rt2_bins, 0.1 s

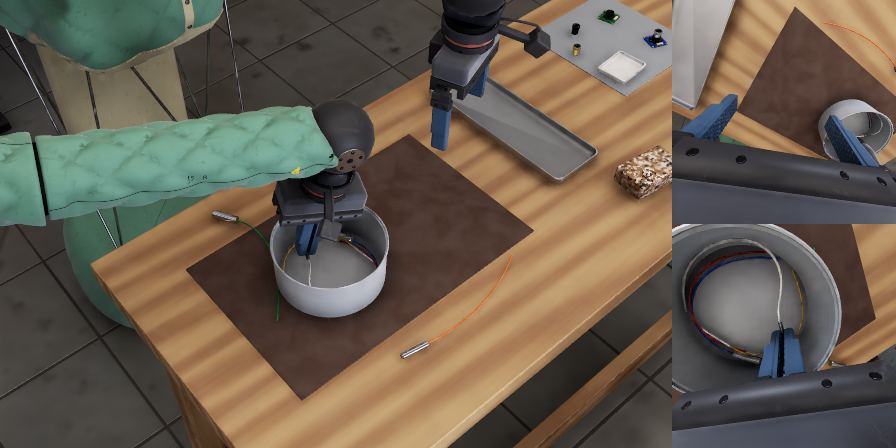R 705 -102 44, -14 -18 -97, -36 -91 22, 4. L 749 132 178, 0 0 -100, 36 -93 0, 110. Camera 1296 -509 922, -51 40 -76, 63 77 -2

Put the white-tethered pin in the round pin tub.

0 128 129 124 125 126 128 204 128 128 128 128 128 128 0
